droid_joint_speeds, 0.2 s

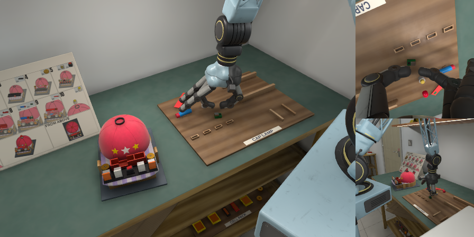R joints 27 32 8 130 10 16 -78, 545 -138 55, 9 10 -99, 66 74 14, 15, tips 0 -20 157, 30 125 157, 0 18 160, -30 119 162. Torso joints 553. Camera 77 481 656, 56 -52 -64, -71 -70 -6

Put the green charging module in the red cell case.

[0.01, 0.15, 0.01, -0.01, -0.01, -0.14, -0.01, 0.90, 0.000, 0.000, 0.000, 0.000, 0.000, 0.000, 0.000, 0.000, 0.000, 0.000, 0.000, 0.000, 0.000]
